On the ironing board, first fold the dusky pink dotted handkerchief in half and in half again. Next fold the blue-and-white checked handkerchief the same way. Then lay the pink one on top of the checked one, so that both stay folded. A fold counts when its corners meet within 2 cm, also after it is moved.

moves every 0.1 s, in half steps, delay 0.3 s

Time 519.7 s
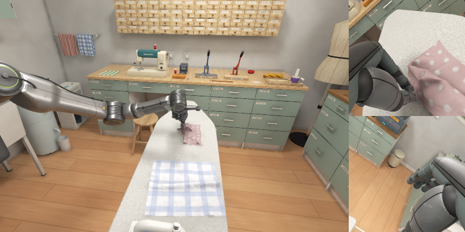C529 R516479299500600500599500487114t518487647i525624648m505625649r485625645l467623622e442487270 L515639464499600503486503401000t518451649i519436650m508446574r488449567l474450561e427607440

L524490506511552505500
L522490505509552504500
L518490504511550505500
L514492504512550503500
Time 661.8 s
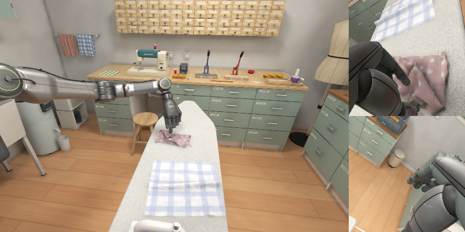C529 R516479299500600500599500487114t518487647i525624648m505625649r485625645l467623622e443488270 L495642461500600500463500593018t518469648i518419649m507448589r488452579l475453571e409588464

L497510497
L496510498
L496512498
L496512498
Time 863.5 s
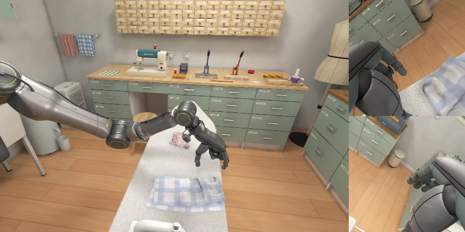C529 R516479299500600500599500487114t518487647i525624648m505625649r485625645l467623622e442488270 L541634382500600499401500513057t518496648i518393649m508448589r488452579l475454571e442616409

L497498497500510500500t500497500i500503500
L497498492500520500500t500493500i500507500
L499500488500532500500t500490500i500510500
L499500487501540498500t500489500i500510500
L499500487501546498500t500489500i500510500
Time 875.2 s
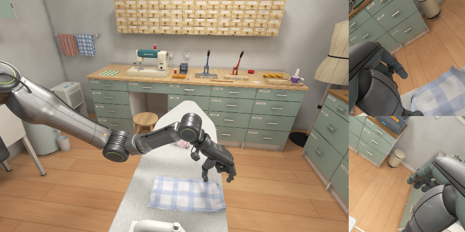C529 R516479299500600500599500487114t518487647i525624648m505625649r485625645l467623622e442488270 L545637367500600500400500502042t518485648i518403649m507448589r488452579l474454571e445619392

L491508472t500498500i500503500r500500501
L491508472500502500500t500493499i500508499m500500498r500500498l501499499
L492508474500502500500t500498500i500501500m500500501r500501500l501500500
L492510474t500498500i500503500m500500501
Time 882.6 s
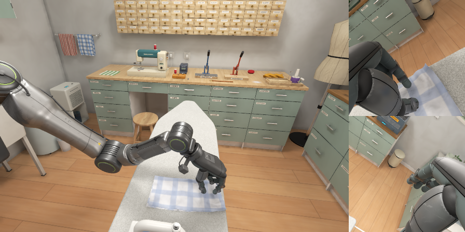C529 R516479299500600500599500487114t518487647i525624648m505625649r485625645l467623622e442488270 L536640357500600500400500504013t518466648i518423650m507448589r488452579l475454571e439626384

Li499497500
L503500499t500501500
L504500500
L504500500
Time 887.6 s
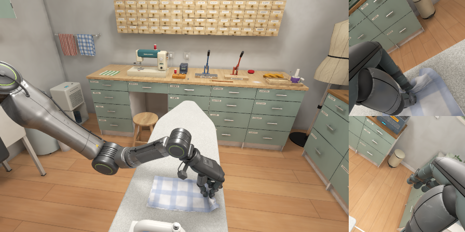C529 R516479299500600500599500487114t518487647i525624648m505625649r485625645l467623622e442488270 L536646358501600500400501504000t518455648i519437650m507448589r488452579l475454571e436629384

L493472501t502484494i503519493
L491462500m500500496r500500496l501499497
L490460498t502481494m500500496r500500497l501499497
L492470499r500500497l501499497
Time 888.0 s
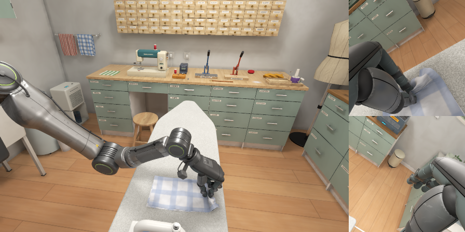C529 R516479299500600500599500487114t518487647i525624648m505625649r485625645l467623622e442487270 L535646358500600500400500504000t518456649i520439649m507448587r488452577l475453570e436629384

Lm501500496r500499497l500500497
Lm501500496r500499497l500500497
Lr500499497
Lm500500497r500499497l500499498
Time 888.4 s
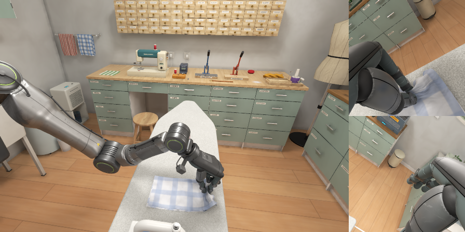C529 R516479299500600500599500487114t518487647i525624648m505625649r485625645l467623622e442487270 L534641358501600500400501503000t518456649i520439649m507448582r488452573l475452566e438627385

Lm500499497l500499498
L495494498r499499498
L481484498501500494500m500499498r499499498l500499499
L463472499499502487500r499498499
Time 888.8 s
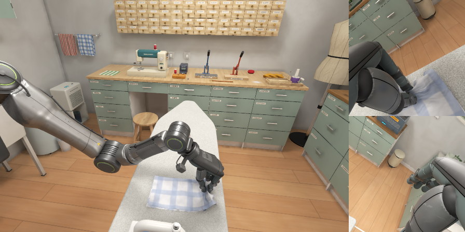C529 R516479299500600500599500487114t518487647i525624648m505625649r485625645l467623622e442488270 L534640358500600500400500504000t518456649i520439649m508448578r489451569l475452562e438627385

L444464499499502482500r500498499
L429464502499502478500
L420470502498502475500
L413482503499502473500
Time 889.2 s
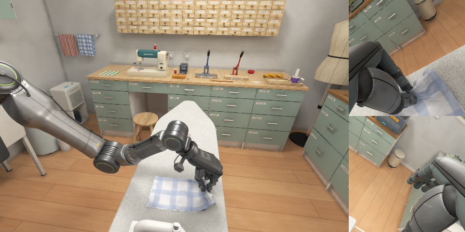C529 R516479299500600500599500487114t518487647i525624648m505625649r485625645l467623622e442488270 L533638358503600500400503504000t518456649i520439649m508447575r488450567l474451561e436628385

L411492502499504473500
L413502503498504475500
L419510501498504475500
L422518503497502477500
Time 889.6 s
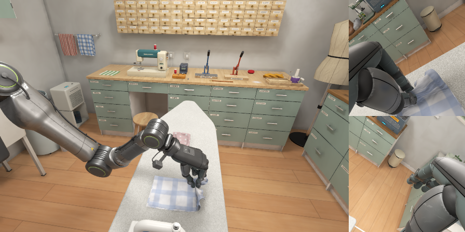C529 R516479299500600500599500487114t518487647i525624648m505625649r485625645l467623622e442487270 L522634358516599499401516505000t518456649i520439649m508447574r488449566l474451561e426636387

L429524502498502479500
L436526502497502481500
L449528501500502485500
L458530501499502488500
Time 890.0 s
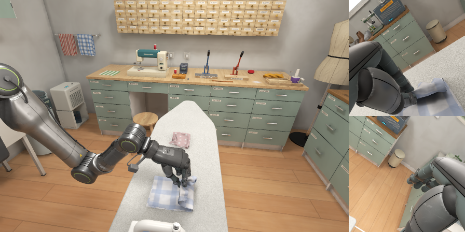C529 R516479299500600500599500487114t518487647i525624648m505625649r485625645l467623622e442487270 L510635359530596498405530506000t518456649i520439649m508447574r488449566l474451561e409645386

L467530501500500491500
L471530500
L478522499500500496500
hold
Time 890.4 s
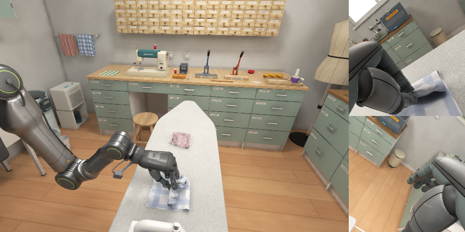C529 R516479299500600500599500487114t518487647i525624648m505625649r485625645l467623622e442487270 L502639359538592497408538507000t518456649i520439649m508447574r488449566l474451561e393651383

hold
hold
hold
Li503516494
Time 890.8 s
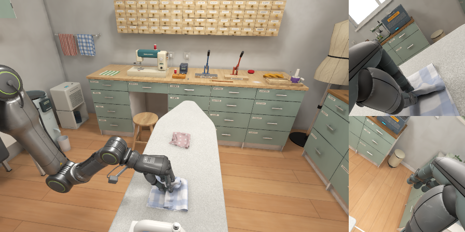C529 R516479299500600500599500487114t518487647i525624648m505625649r485625645l467623622e442487270 L498643359541591497409541507000t518456649i520439649m508447574r488449566l474451561e385653381

L496500498t501487496i502510497m500500503r500501502l501501502
L494500499t501497498i500497500m500501507r500501505l501501503
Lt500504499i498486501m499501513r500504508l501502508
L494500499t500506499i498487499m499502509r500502509l500502505
L492500499501500503500i498489499m500500506r500501506
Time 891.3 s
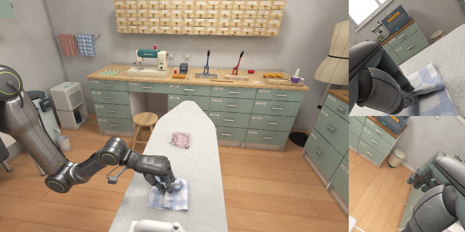C529 R516479299500600500599500487114t518487647i525624648m505625649r485625645l467623622e442487270 L498643359541591497409541507000t518456649i520439649m508447576r488449568l474451562e385653381

L487498499502500516500t500503500i499497499l500500502
L483496499504500530500r500500502
L481494498505500544500i500501500r500500501l501500502
L479496497504500550500t500496500i500502500
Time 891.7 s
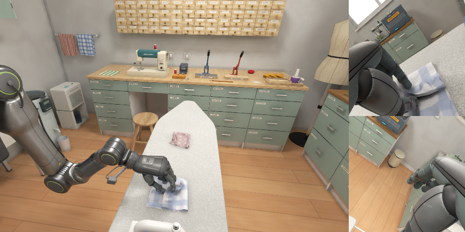C529 R516479299500600500599500487114t518487647i525624648m505625649r485625645l467623622e442487270 L497644359540592497409540507006t518461648i518426649m508448588r488452577l474453568e384653381

L475496498504500550500t501492498i501506498m500500497r500500497l501500499
L470496500504500550500t501488497i502510497m500500496r500500496l501500497
L466494498506500546500t500503501i500498501m500500501r500500501l500500501
L465490500505500544500t499507502i499494502
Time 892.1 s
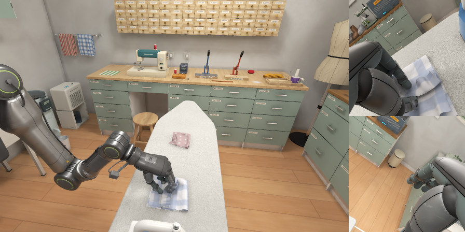C529 R516479299500600500599500487114t518487647i525624648m505625649r485625645l467623622e442487270 L494644359520598498402520508004t518460648i518428649m508448588r488452579l475453570e394651383

L465476500503500532500
L471460500503498519500l500500501
L494448499501496503500
L516448498501496494500
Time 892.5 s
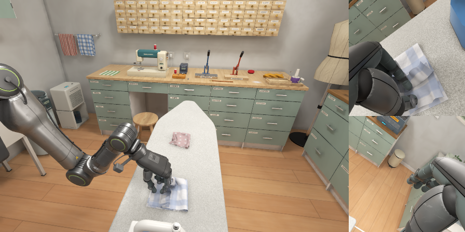C529 R516479299500600500599500487114t518487647i525624648m505625649r485625645l467623622e442487270 L488644359496600500400496508004t518459648i519428649m508448588r488452579l475453570e406647385

L545460496500496489500
L566476494500496491500
L579488494500496491500
L581494494500496491500
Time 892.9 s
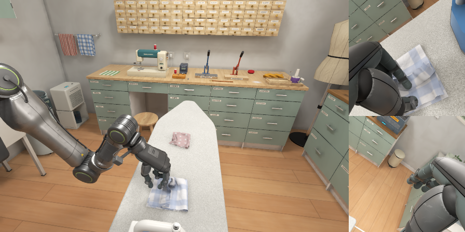C529 R516479299500600500599500487114t518487647i525624648m505625649r485625645l467623622e442488270 L487637359493600500400493506005t518461648i519428649m508448589r488452579l474453571e413643386

L577494495500496491500
L568496495500496491500
L548496495
hold
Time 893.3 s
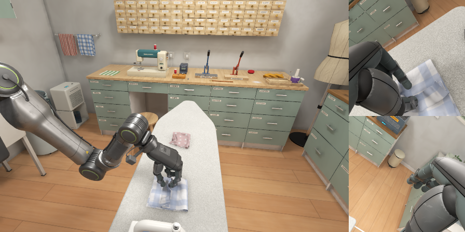C529 R516479299500600500599500487114t518487647i525624648m505625649r485625645l467623622e442488270 L499635359497600500400497504005t518461648i519427649m508448589r488452579l474453571e420640386

L510496498
hold
hold
hold
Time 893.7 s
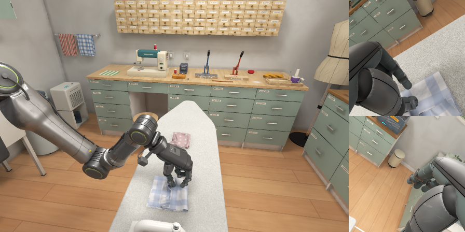C529 R516479299500600500599500487114t518487647i525624648m505625649r485625645l467623622e442488270 L507635358500600500400500502005t518461648i519427649m508448589r488452579l474453571e424637386

L499506488500506500500
L500514480500510500500
L500524480500510504500
L500526485502506510500
L501528494502502514500
L502528496502500516500
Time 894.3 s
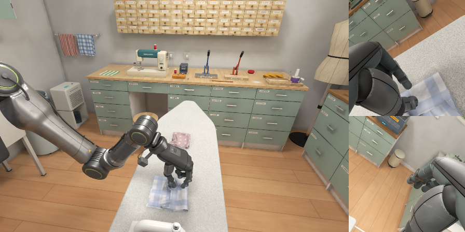C529 R516479299500600500599500487114t518487647i525624648m505625649r485625645l467623622e442488270 L508635358500600500400500504005t518461648i519427649m508448589r488452579l474453571e424637385

L501530498500500515500
L501530498501500513500
L501530498501500513500
L501528498501500512500
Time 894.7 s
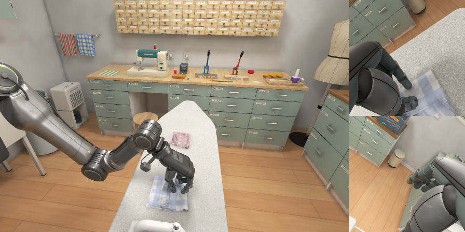C529 R516479299500600500599500487114t518487647i525624648m505625649r485625645l467623622e442487270 L508640356494600501400494507005t518461648i519427649m508448589r488452579l474453571e425637384

L499520497500500509500
hold
hold
hold
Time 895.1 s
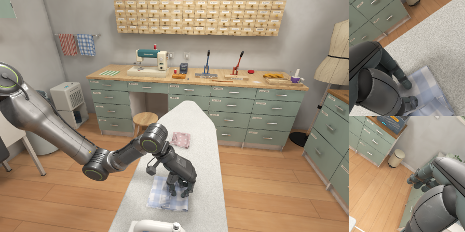C529 R516479299500600500599500487114t518487647i525624648m505625649r485625645l467623622e442488270 L508645356486599501401486507005t518461648i519427649m508448589r488452579l474453571e426637383

hold
L489506500502500496500t500504500i499495501
L485506500500498491500t500507500i499490501
L478506499500498489500t500510500i499485501
L478506501500498491500t500511500i499481500
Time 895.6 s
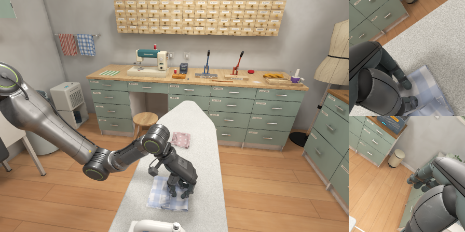C529 R516479299500600500599500487114t518487647i525624648m505625649r485625645l467623622e442488270 L508646356485599501401485507005t518461648i519428649m508448589r488452579l474453571e426636383

L478506501499500493500t500511500i499477500
L480506500500500496500t500511500i500475500
L480506500500500496500t500511500i500474499
L482506501t500511500i501474498
